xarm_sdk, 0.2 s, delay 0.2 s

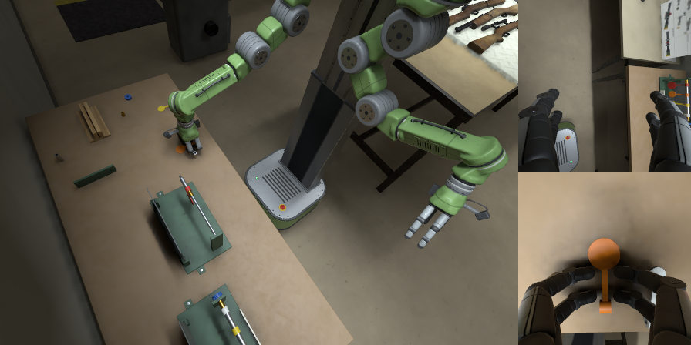R 529 -205 -3, 0 0 -100, -8 -100 0, 23, tips 18 -19 131, 18 19 131, -18 19 130, -18 -19 130. L 217 589 260, 43 27 -86, 90 -13 41, 126, tips 18 74 147, 18 -74 147, -18 -74 147, -18 74 147. Base. Camera 806 427 948, -40 -33 -86, -77 62 12
right.set_servo_cartesian([529.0, -205.1, -2.5, 180.0, -0.2, -4.5])
right.set_gripper_position(154)
right.move_thumb(18.4, -19.3, 130.7)
right.move_index(18.4, 19.5, 130.5)
right.move_middle(-18.4, 19.2, 130.5)
right.move_ring(-18.4, -19.1, 130.5)
left.set_servo_cartesian([217.1, 588.7, 260.4, 154.4, -17.5, 90.0])
left.set_gripper_position(850)
left.move_thumb(18.4, 74.0, 146.6)
left.move_index(18.4, -74.1, 146.5)
left.move_middle(-18.4, -74.1, 146.5)
left.move_ring(-18.4, 74.1, 146.5)
base.move(0.0, 0.0, 0.0)

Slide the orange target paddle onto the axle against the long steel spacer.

right.set_servo_cartesian([529.2, -205.1, -3.3, 180.0, -0.2, -4.5])
right.set_gripper_position(57)
right.move_thumb(18.4, -13.3, 130.6)
right.move_index(18.4, 11.1, 130.5)
right.move_middle(-18.4, 10.8, 130.4)
right.move_ring(-18.4, -10.6, 130.4)
left.set_servo_cartesian([217.5, 588.6, 260.5, 154.4, -17.6, 90.0])
